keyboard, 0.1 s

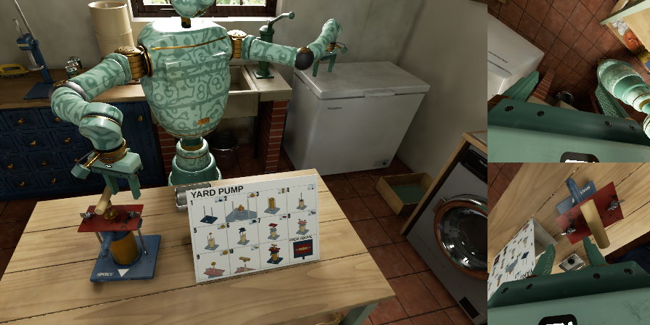R -289 533 508, 2 100 -2, -97 3 24, 54. L 440 537 1423, 0 100 0, -80 0 -59, 110. Base. Camera 850, 3 64 77, 100 -4 0

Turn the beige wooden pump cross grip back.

R> a10 r5 s1 q3 z7
